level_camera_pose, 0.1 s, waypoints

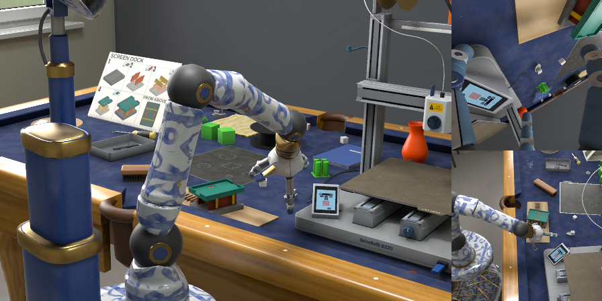R 155 667 1845, -1 79 61, -20 -60 77, 142, tips 0 -82 146, 71 42 147, -71 41 146. Base. Camera 794, 0 30 95, 100 -1 0
R539667711499579561480440577142t500500500i500500500m500500500 B500500500

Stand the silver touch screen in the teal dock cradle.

R543668708506576565449447568142t500499500 B501499500
